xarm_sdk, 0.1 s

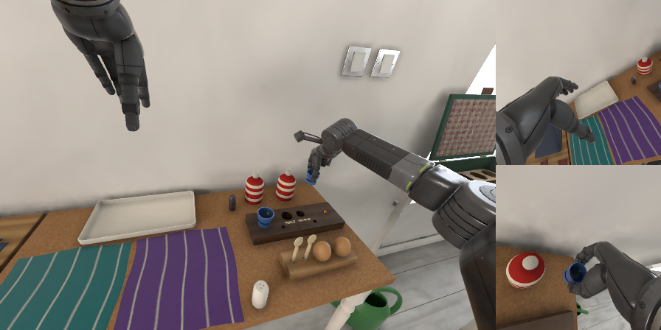R 678 -479 99, 0 0 -100, 87 -49 0, 40, tips 15 17 124, 24 72 126, 7 73 125, -10 43 56, -22 41 51. L 536 24 384, 0 0 -100, -100 0 0, 96, tips 15 12 123, 21 -106 124, 4 -106 125, -13 -107 122, -28 -104 102. Base. Head -19 19. Camera 189 -33 478, 80 -31 -51, -32 -94 7
right.set_servo_cartesian([677.7, -478.6, 98.9, 179.8, -0.2, 60.5])
right.set_gripper_position(357)
right.move_thumb(15.1, 17.5, 124.5)
right.move_index(23.6, 72.4, 125.5)
right.move_middle(6.5, 73.1, 125.3)
right.move_ring(-10.4, 42.6, 56.1)
right.move_little(-21.9, 41.5, 50.8)
left.set_servo_cartesian([535.6, 24.4, 384.1, -179.9, 0.1, -90.0])
left.set_gripper_position(850)
left.move_thumb(15.1, 12.0, 123.1)
left.move_index(21.1, -105.7, 124.2)
left.move_middle(4.0, -106.2, 125.3)
left.move_ring(-12.5, -106.9, 121.5)
left.move_little(-28.1, -104.4, 102.2)
base.move(0.0, 0.0, 0.0)
head.move(-19.3, 19.5)

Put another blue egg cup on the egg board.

right.set_servo_cartesian([654.4, -473.3, 121.3, 179.9, -0.2, 63.0])
right.set_gripper_position(227)
right.move_thumb(16.0, 31.8, 121.5)
right.move_index(22.6, 65.0, 124.3)
right.move_middle(6.4, 65.4, 123.3)
right.move_ring(-10.6, 42.8, 56.0)
right.move_little(-21.2, 40.7, 51.2)
left.set_servo_cartesian([535.5, 24.4, 383.8, -179.8, 0.1, -90.0])
base.move(0.1, -0.1, 0.0)
